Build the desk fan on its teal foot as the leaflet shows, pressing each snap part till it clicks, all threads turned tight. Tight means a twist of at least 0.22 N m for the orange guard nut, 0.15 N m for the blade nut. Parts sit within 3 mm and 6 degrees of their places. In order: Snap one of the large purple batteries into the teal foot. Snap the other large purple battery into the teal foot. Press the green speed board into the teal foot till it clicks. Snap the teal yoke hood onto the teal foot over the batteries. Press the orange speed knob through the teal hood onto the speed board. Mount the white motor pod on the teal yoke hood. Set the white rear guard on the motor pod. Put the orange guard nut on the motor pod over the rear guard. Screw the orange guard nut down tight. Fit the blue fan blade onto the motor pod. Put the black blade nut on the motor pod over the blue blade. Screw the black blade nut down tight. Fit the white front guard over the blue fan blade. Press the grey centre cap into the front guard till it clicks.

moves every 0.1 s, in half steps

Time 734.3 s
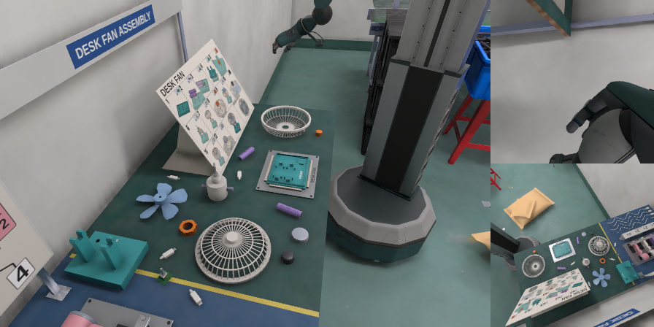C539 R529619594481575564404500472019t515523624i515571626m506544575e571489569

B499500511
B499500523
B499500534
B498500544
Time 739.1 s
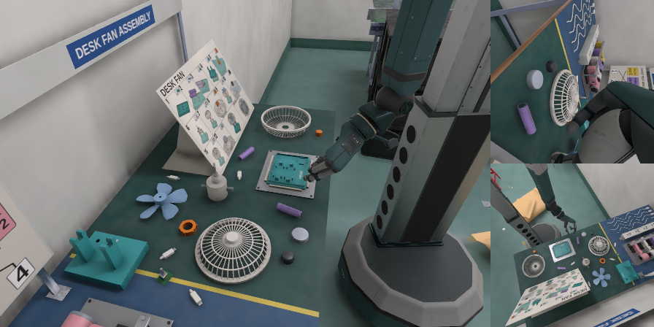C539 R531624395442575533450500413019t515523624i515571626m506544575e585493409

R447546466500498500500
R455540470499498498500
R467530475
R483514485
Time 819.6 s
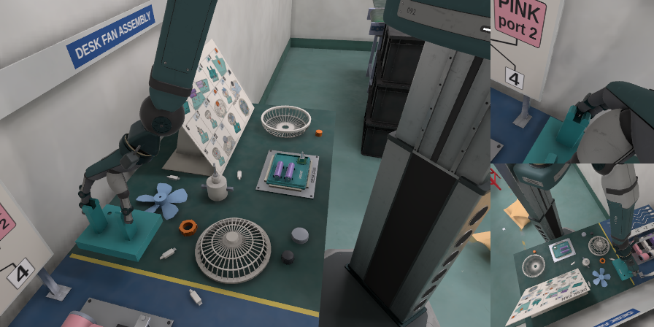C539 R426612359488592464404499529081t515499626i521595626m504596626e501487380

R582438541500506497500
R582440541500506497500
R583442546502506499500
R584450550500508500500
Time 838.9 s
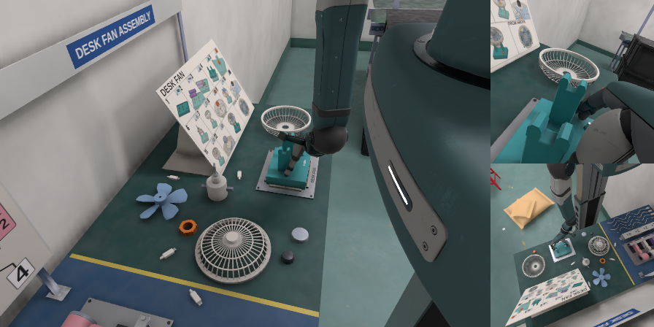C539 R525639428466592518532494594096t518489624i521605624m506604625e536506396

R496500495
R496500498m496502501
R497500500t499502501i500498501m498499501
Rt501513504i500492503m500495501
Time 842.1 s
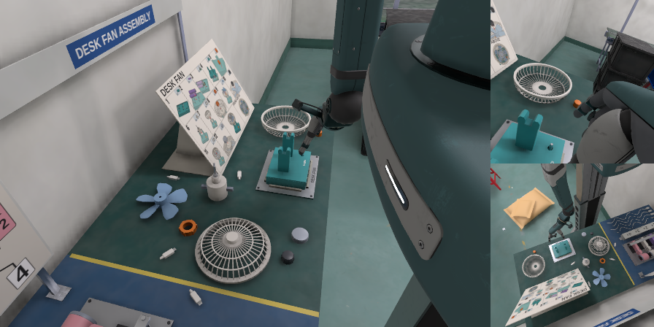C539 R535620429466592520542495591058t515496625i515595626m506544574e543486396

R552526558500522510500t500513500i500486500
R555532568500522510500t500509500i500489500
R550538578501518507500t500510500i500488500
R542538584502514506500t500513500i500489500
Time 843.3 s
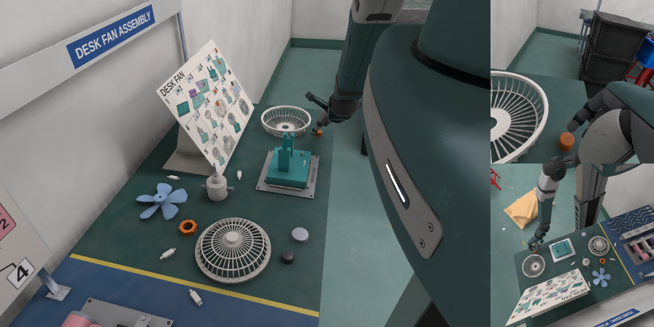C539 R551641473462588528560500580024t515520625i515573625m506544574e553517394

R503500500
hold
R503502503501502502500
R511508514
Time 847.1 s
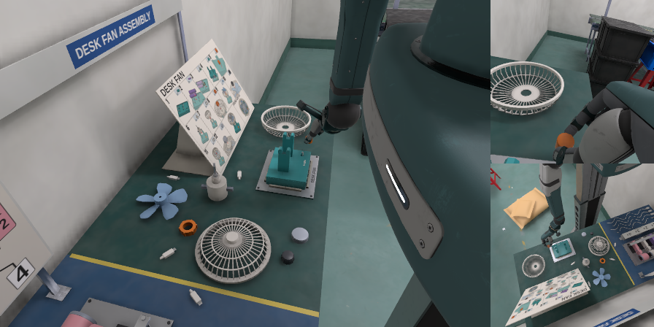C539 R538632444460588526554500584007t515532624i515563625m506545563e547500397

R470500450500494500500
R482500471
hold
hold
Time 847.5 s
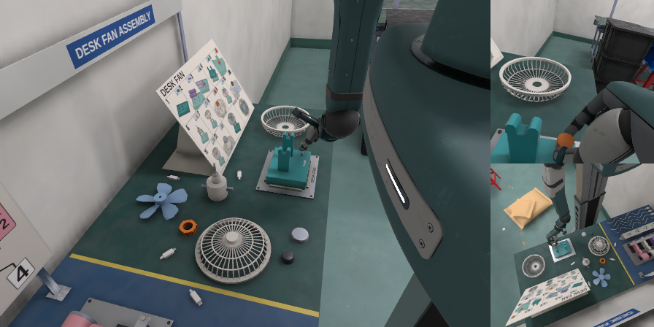C539 R535632437459588525551500586007t515532624i515563625m506545563e544499397

hold
hold
hold
R497504500
R496508501498498501500
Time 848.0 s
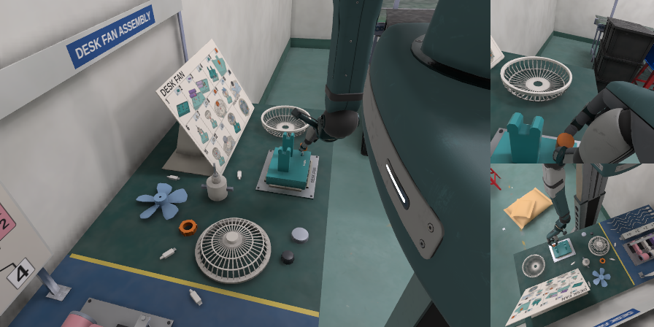C539 R534633437459588525551500586007t515532624i515563625m506545563e544500397

R496512501
R498514501500500500500
R500514500
R502514499
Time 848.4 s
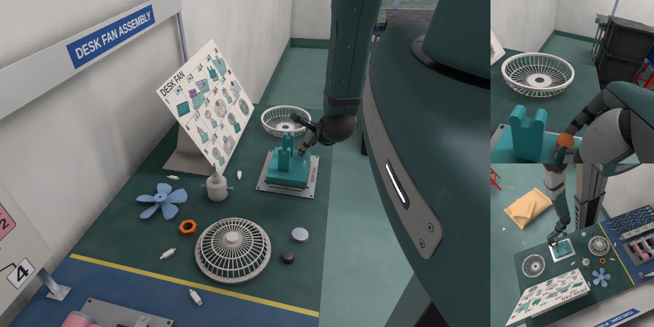C539 R534636437459588524551500586007t515532624i515563625m506545563e543503397

R502514499
R500510500
R500504500
hold
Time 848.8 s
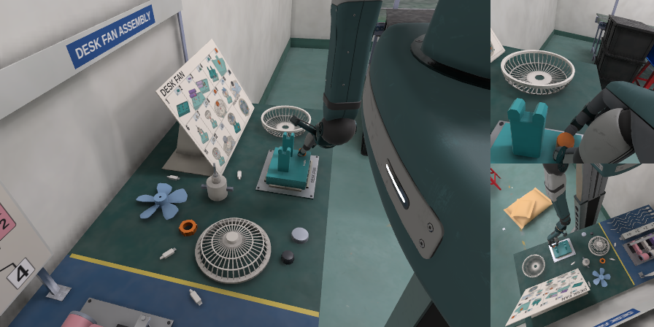C539 R534637437459588524551500586007t515532624i515563625m506545563e543505397

hold
Rt500507498i501493498
Rt499500500i500499500
Rt500498500i500502500
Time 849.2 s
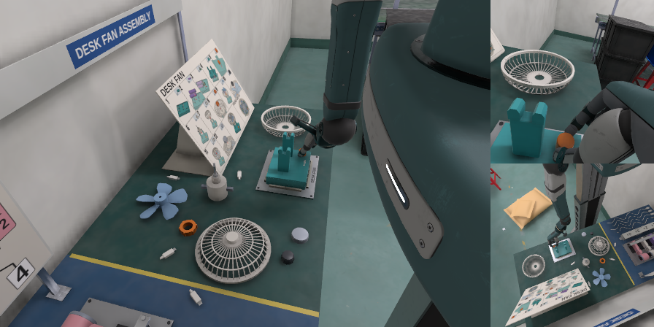C539 R534637437459588524551500586009t515530624i515564625m506545563e543505397

Rt500496500i500504500
hold
Rt500497500m500500501
Rt500498500m500499505
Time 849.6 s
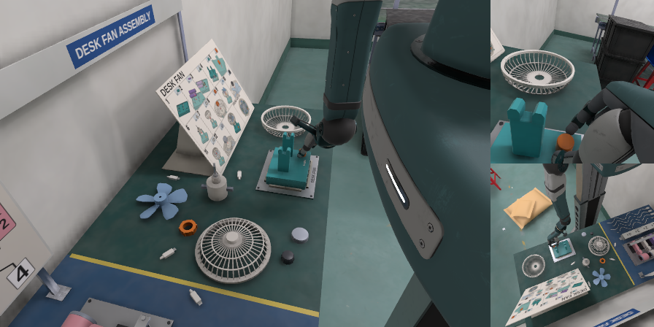C539 R534637437459588524551500586014t515527624i515567625m506545563e543505397

Rt500498500i500501500m500500506
R501492502
R501478502m500501504
R503476500i500501500m500500502
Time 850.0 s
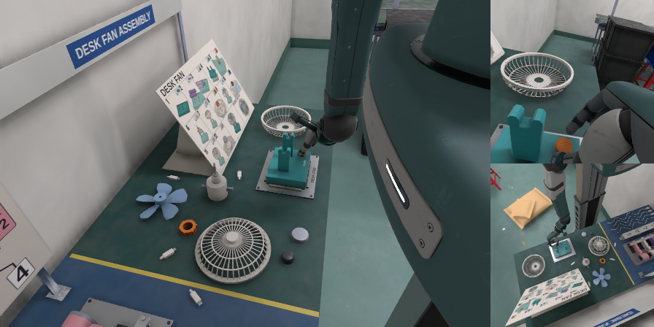C539 R534634437459588524551500586016t515525624i515569625m506545570e544503397

R501486502m500500502
Rm500500502
hold
Rm500500502
Rt501504500i500497500m500499502
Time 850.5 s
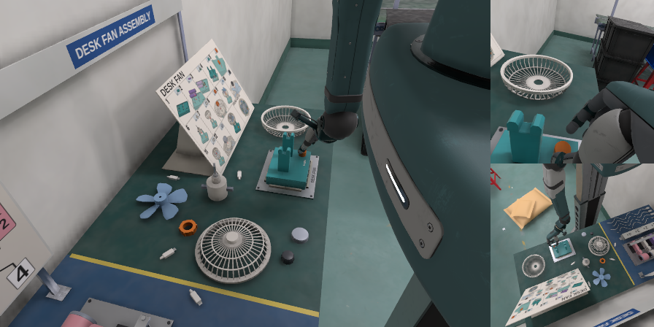C539 R534634437459588524551500586016t515525624i515569625m507544573e544501397

hold
Ri500496500
Rt500503500i500496500
hold
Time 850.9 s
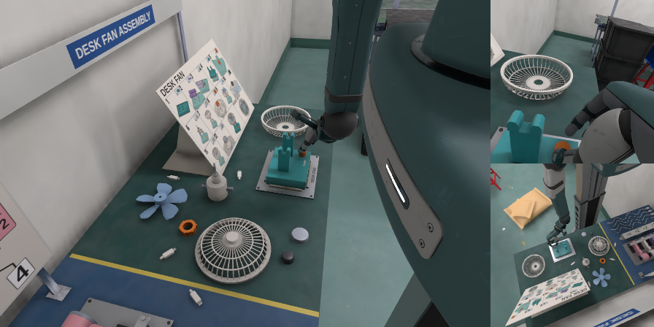C539 R534634437459588524551500586009t515530624i515565625m507544574e544501397

Rt500503500i500496500
Ri500496500
Rt500503500i500496500
Ri500496500
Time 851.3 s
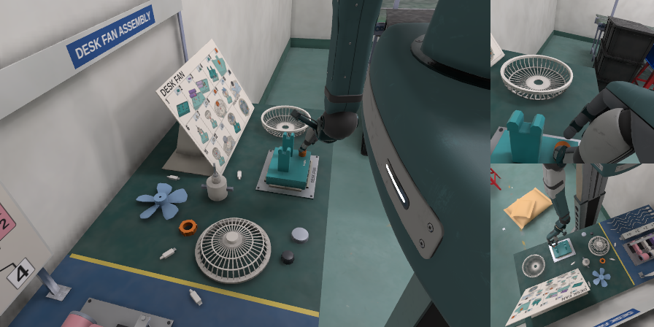C539 R534634437459588524551500586004t516533624i516560625m507544574e544501397

Rt499498500i500496500
Rt500502499i501497499
Rt501514496i502487495m500500498
Rt500503501i500499501m499500500
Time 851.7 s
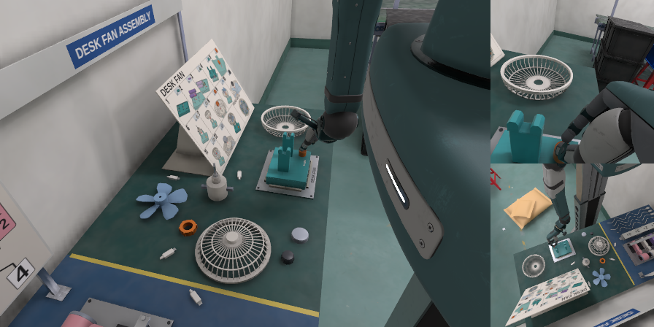C539 R534634437459588524551500586000t516540622i517552623m507544573e544501397

Rt499500502m500500501
Rt500498501i500502501m500500501
Ri500501500
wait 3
Rt500500501
R500502500
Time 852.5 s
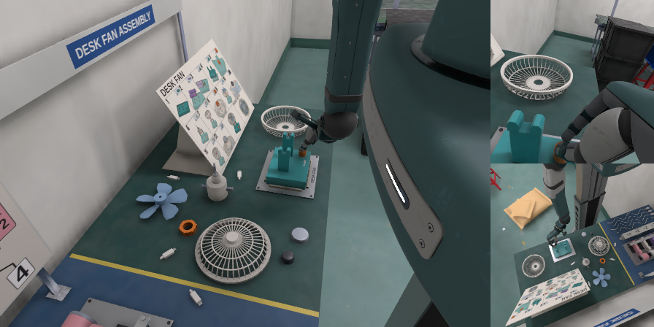C539 R534634437459588524551500586000t515537624i516556625m506543574e544501397

R500508500
R500512500
R502514499
R500516497
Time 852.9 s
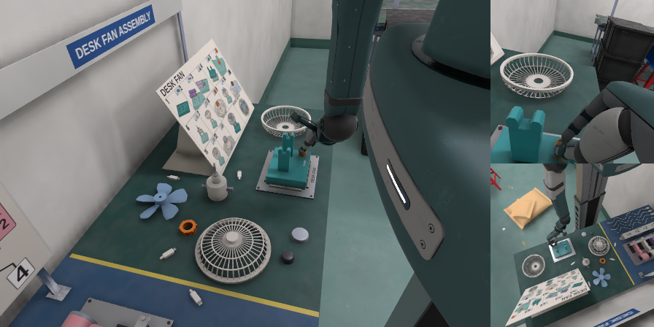C539 R534635437459588525551500586000t517537625i516556625m506543574e544503397

R500520497t499500499
R499520498t498500499
R500520500
R500516500t497501500
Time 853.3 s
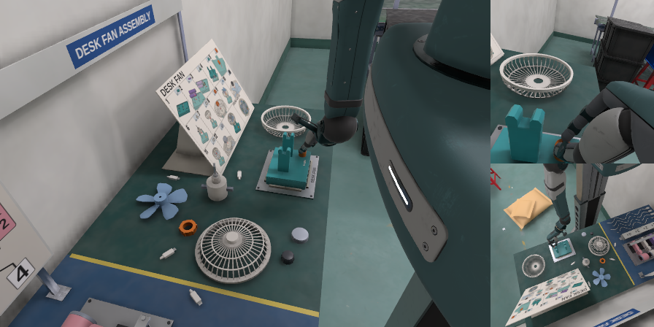C539 R534636438459588525551499586000t517536624i517556625m506543574e544504397

R499508498t498503499i500498499
R499500498t499508498i501493498m500500498
R500494500t500512496i502488496m500500497
R502492499t500513496i502487495m500500497
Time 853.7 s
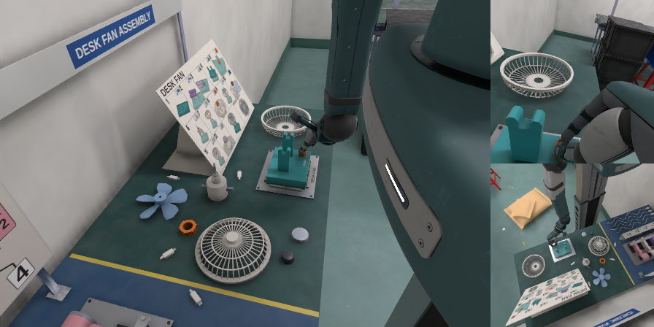C539 R534635437459588524551500586000t516537624i517556625m506544572e544502397

Rt500510497i501490496m500500497
R500496500t500509497i501491497m500500497
Rt500507498i501493498m500500497
Rt500506498i501495498m500500497
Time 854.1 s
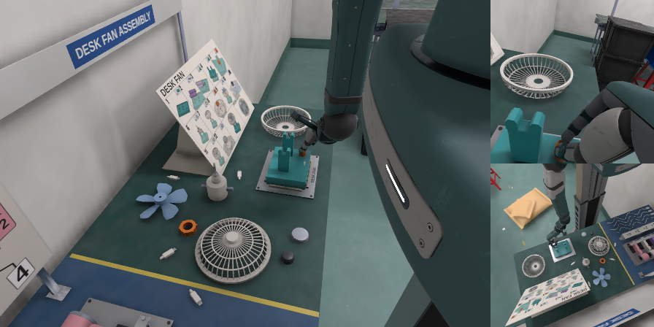C539 R534635437459588524551500586000t516536624i516555625m506544568e544502397

Rt500505498i501496498m500500497
R499480498t500503499i501498499m500500499
R499446498t500496500i500506501m500500502
R500424500t499487501i498515501m500498504
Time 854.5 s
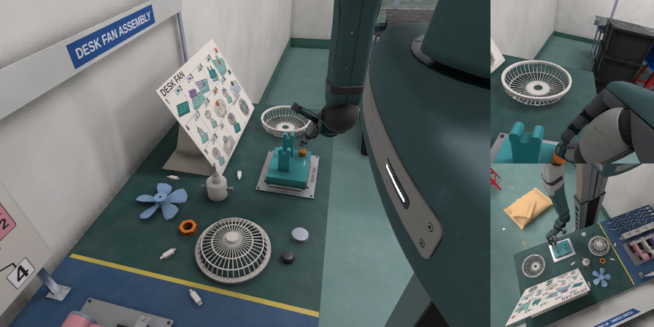C539 R534629437459588524551500586000t516538624i517555625m506544567e544496397

R500418500t499485501i498516501m500500507
R499438498
R499470498t500495500
hold
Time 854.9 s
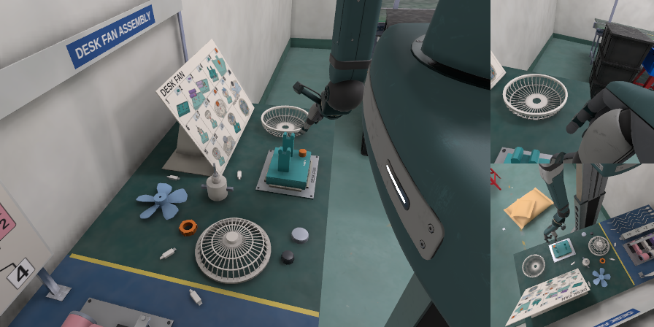C539 R534616437459588524551500586018t515524624i515570626m507544574e544484396

hold
hold
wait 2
Rt500493501i500510500m499501505
Rt499474501i500526498m498510523
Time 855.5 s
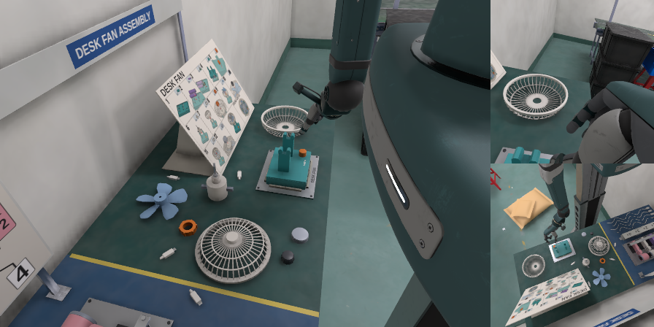C539 R534616437459588524551500586021t515522625i515573626m506544575e544484396

Rt499458494i501542491m497545540
Rt500455486i504543485m496577529
Rt499466483i506533484m500574508
Rt501481486m502544492
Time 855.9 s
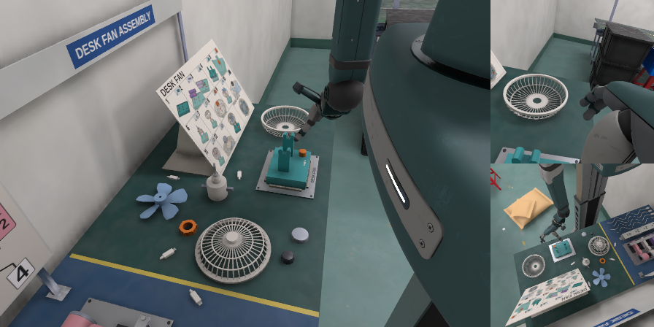C539 R534616437459588524551500586096t514472614i519623612m502615615e544484396

hold
Rt501497496i501502498
R496500498500498500500t500503503i500493506m500494505
R475500492499494498500t500511509i500487510m500488510
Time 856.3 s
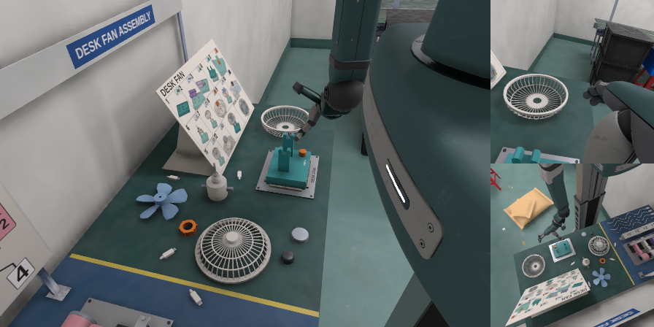C539 R534617437459588524551500586096t515465607i521628609m504629610e543484396

R454502481499486498500t500511509i500487510m500488510
R432504470500480497500t500510507i500487509m500488509
R417504464499476496500t500506504i500487508m500487508
R410502462497474497500t500504502i500486506m500487505
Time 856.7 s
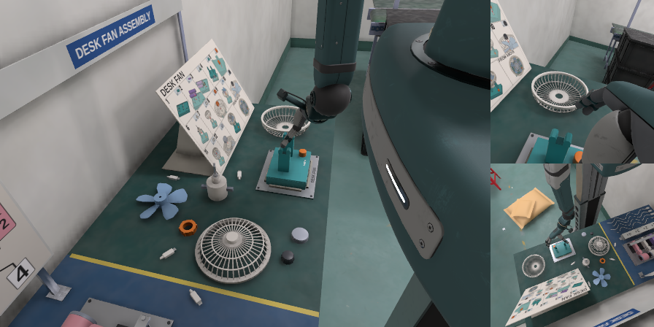C539 R521617431458589518539499592096t515478617i521611622m504612623e534484395

R407502462497474497500t500504502i500485504m500487503
R409504461499474496500t500505503m500488501
R408504459499472496500t500508504i500494500m500488500
R409504458499472496500t500509504i500496500m500495500
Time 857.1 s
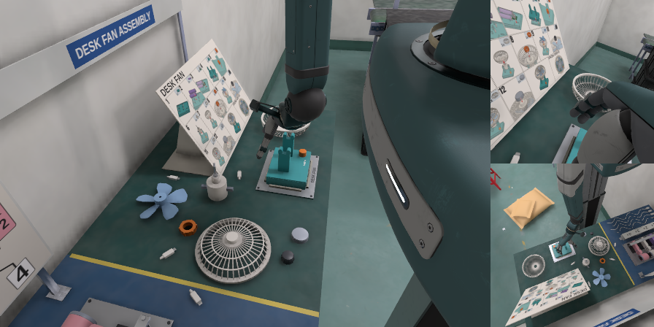C539 R502618422459591509519500598096t515484621i521596626m504596625e520484392

R411506456500474497500t500512503i500496500m500495500
R415508453499474498500t500511502i500497500
R423508452499476496500
R440506458500480497500t500505500
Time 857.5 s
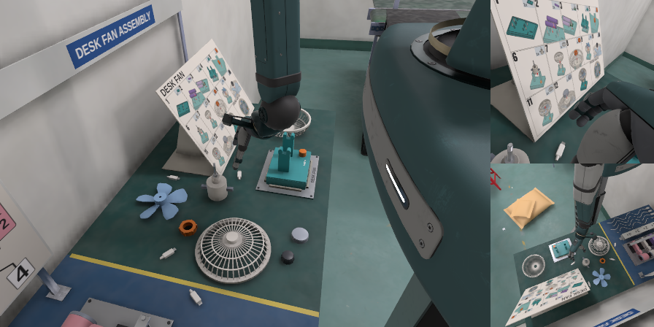C539 R485620412461592500500500600079t515497625i521592625m504591625e507485387

R455504467500486500500t500504500
R475502482500492500500t501500500i500499500
Rt500505501i500495500m500498500
R497500497t500502500i501500500m499500500
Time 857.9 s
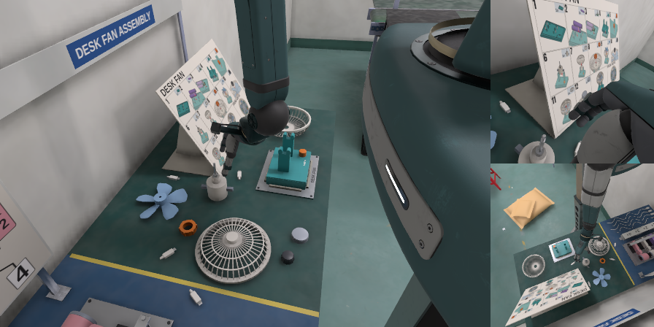C539 R479620407461592498493499600075t515500625i521590625m504591625e502485384

R499500498t500506500i500497500m500499500
Rt500500499i500502500m500501500
hold
R497502500
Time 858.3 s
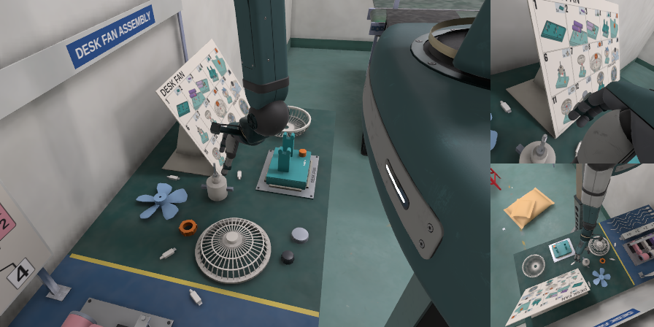C539 R479620407461592498493499600073t515503624i521591625m504591625e502485384

R494504499t500499500
R492506499500498500500
R490506498
R490506498
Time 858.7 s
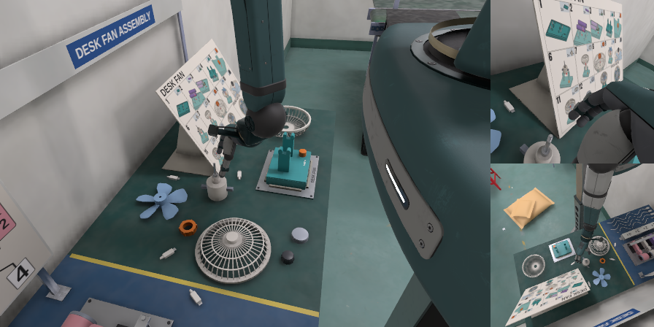C539 R477622407461592497492500600074t515502624i521591625m504591625e501486384

R490506498498500501500
R492508499
R492506499500498500500
R492506499
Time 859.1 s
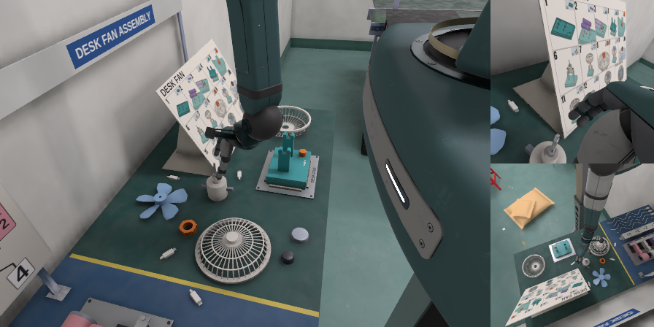C539 R475623406461592496491500600074t515502624i521591625m504591625e500488383

R493508498
R493510498
R493510498501500502500
R494510499
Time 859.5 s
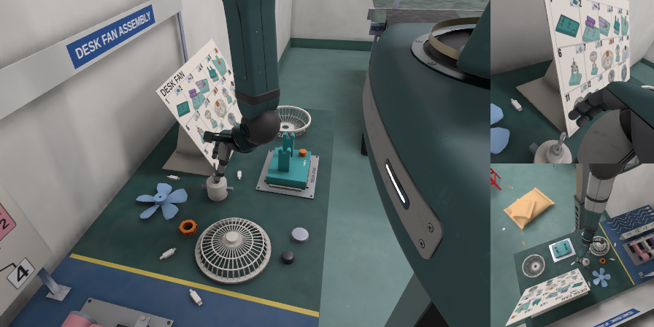C539 R474625406460591496490500600074t515502624i521591625m504591625e499490383

R496510498500500500500
R496510498
R494510499
R494510499500498500500
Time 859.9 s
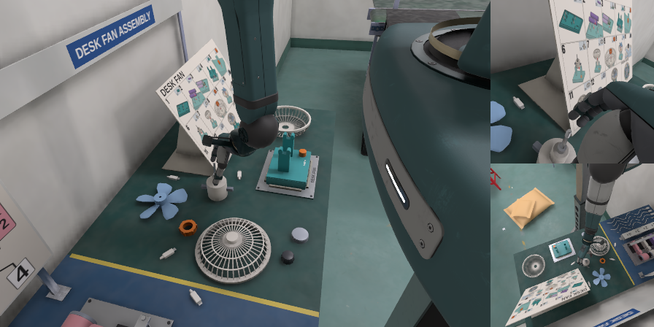C539 R473627406460591496490500599074t515502624i521591625m504591625e498492382

R494510499
R497510500
R500510500
R500512500
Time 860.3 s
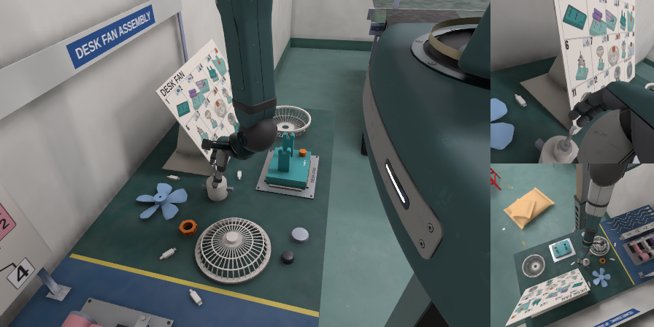C539 R472630406460591496489500599074t515502624i521591625m504591625e498494382

R500512500
R500510500
R500510500
R500512500
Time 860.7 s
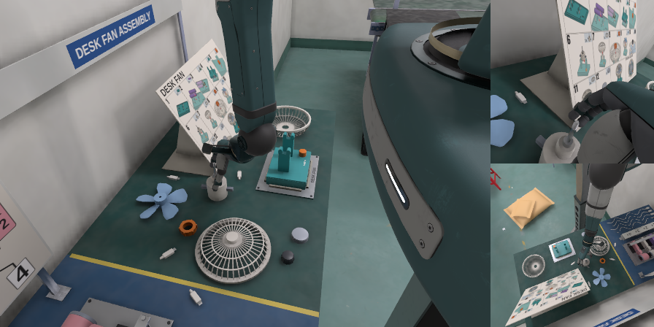C539 R472632406460591496489500599074t515502624i521591625m504591625e498497382

R500512500
R500510500
R500510500
R500512500
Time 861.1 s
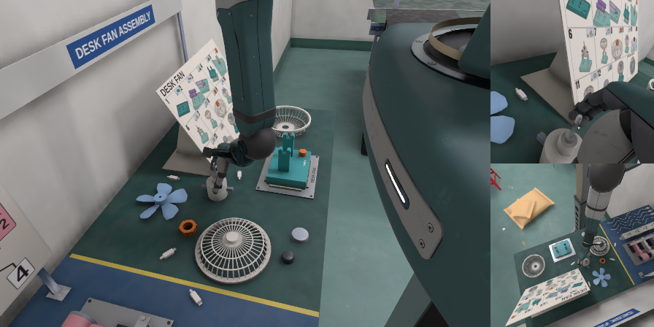C539 R472635406460591495489500599074t515502624i521591625m504591625e498499382

R500512500
R500512500
R500510500
R500510500
